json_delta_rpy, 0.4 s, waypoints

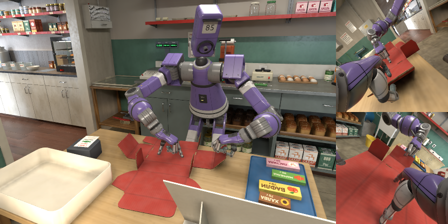R 516 -37 12, 0 0 -100, -12 99 0, 72, tips 15 -13 123, 15 105 124, 6 44 74, -10 40 66. L 478 202 37, 4 -26 -96, -13 96 -26, 13, tips 17 -26 106, 18 -66 107, 6 -44 74, -10 -40 65. Base. Camera 1382 333 580, -86 -37 -34, -39 92 -3

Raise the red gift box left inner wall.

{"right": {"position": {"x": -0.9, "y": -1.2, "z": -13.1}, "rotation": {"roll": 0.0, "pitch": 0.5, "yaw": 0.1}, "grip": 0.60, "thumb": {"thumb_x": -0.9, "thumb_y": 11.5, "thumb_z": 3.0}, "index": {"index_x": 1.0, "index_y": -2.7, "index_z": 1.5}, "middle": {"middle_x": 0.0, "middle_y": 0.0, "middle_z": -0.8}}, "left": {"position": {"x": 1.4, "y": 0.1, "z": -0.4}, "rotation": {"roll": 0.0, "pitch": 0.1, "yaw": 0.0}, "grip": 0.06, "thumb": {"thumb_x": -0.3, "thumb_y": -5.1, "thumb_z": 0.0}, "index": {"index_x": 0.5, "index_y": 5.7, "index_z": 0.3}, "middle": {"middle_x": -0.5, "middle_y": 0.0, "middle_z": 0.8}, "ring": {"ring_x": 0.0, "ring_y": 0.0, "ring_z": 0.2}}, "base": {"forward": 0.1, "left": 0.1, "turn_left": 0.0}}
